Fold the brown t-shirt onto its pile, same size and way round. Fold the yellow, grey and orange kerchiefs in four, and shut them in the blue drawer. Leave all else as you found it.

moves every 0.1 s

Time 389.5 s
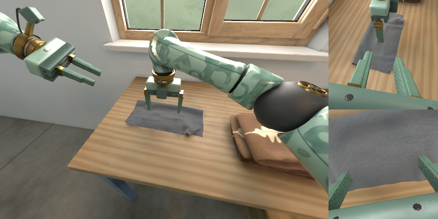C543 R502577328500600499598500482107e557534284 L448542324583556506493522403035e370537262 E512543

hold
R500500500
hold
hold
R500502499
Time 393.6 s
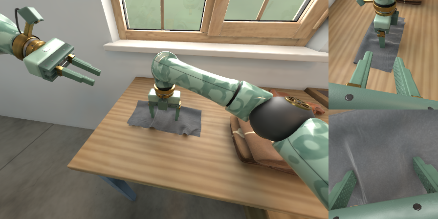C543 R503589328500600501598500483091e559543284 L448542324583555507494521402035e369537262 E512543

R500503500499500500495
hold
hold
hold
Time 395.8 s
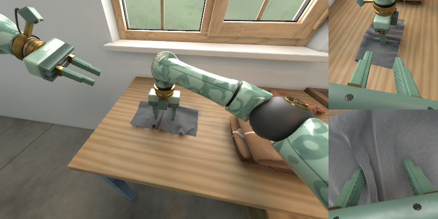C543 R502589328500600501598500483063e559543284 L448542324583555507494521402035e369537262 E512543

hold
hold
R501502499500500500496
hold
R500503500
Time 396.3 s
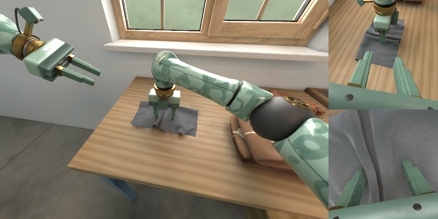C543 R503589327500600501598500483059e559543284 L448542324583555507494521402035e369537262 E512543

hold
R500503499500500500495
hold
hold
hold
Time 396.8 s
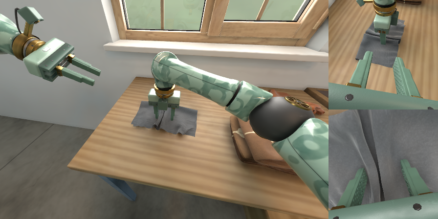C543 R503589328500600501598500483054e559543284 L448542324583555507494521402035e369537262 E512543

R500503500499500500495
hold
hold
hold
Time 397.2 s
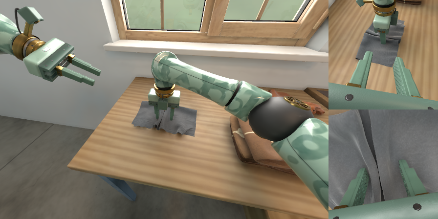C543 R502589328500600500598500483049e559543284 L448542324583555507494521402035e369537262 E512543

R501502499500500500495
hold
R500503500
hold
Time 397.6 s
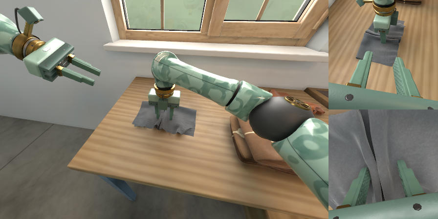C543 R503589328500600500598500483045e559543284 L448542324583555507494521402035e369537262 E512543

R500503499500500500496
hold
hold
hold
R500502500500500500495
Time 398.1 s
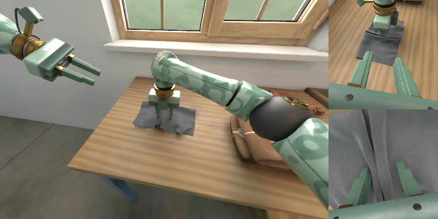C543 R502589328500600500598500483041e559543284 L448542324583555507494521402035e369537262 E512543

hold
R500503500
hold
R501503499500500500495
hold
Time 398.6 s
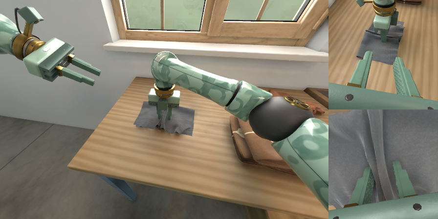C543 R503589328500600500598500483031e559543284 L448542324583555507494521402035e369537262 E512543

hold
hold
R500503500500500500495
hold
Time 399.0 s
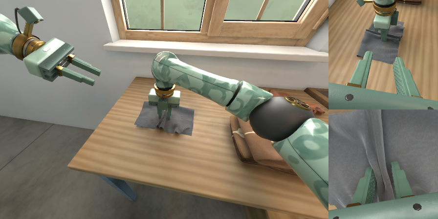C543 R503589328500600501598500483026e559543284 L448542324583555507494521402035e369537262 E512543

hold
hold
R500502499500500500495
hold
R500503500
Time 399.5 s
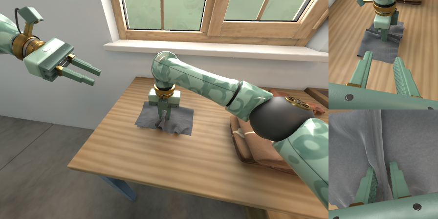C543 R503589328500600501598500483022e559543284 L448542324583555507494521402035e369537262 E512543

hold
R500503499499500500496
hold
R500503499500500500500
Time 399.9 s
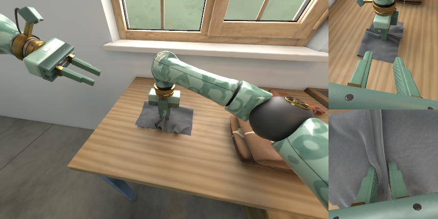C543 R503589328500600500598500483018e559543284 L448542324583555507494521402035e369537262 E512543

hold
R500502499500500500494
hold
R501503500
hold
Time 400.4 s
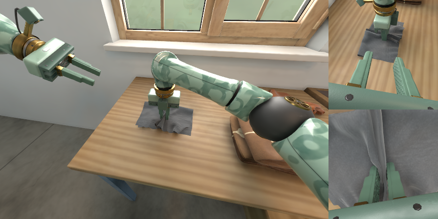C543 R502589328500600501598500483013e559543284 L448542324583555507494521402035e369537262 E512543

R500503499500500500493
R500503499500500500493
hold
hold
hold
hold
hold
hold
hold
R500503499
hold
hold
hold
hold
hold
hold
hold
R500502499
hold
R500503499
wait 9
R500502499
hold
R500503499
